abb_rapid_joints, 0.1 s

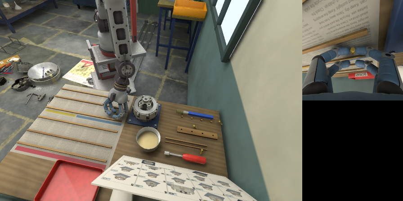R joints 5 36 126 -92 22 49, 793 -141 9, 27 -40 -88, 83 56 0, 12, tips 19 -13 130, 18 14 131, -18 14 131, -18 -14 131. Torso joints 391. Camera 1223 -175 626, -56 31 -77, 43 90 5
MoveAbsJ [5.5,35.6,125.8,-92.3,21.7,49.3], vmax, fine, tool0;
g_MoveTo 11.5;
Set_thumb [18.7,-13.4,130.4];
Set_index [18.4,14.1,130.6];
Set_middle [-18.4,13.5,130.9];
Set_ring [-18.4,-13.7,130.8];
Set_torso [391.2];

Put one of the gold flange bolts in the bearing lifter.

MoveAbsJ [5.4,35.7,125.8,-92.6,21.8,49.6], vmax, fine, tool0;
g_MoveTo 4.5;
Set_thumb [18.7,-9.4,130.4];
Set_index [18.4,9.1,130.6];
Set_middle [-18.4,8.5,130.9];
Set_ring [-18.4,-8.7,130.8];
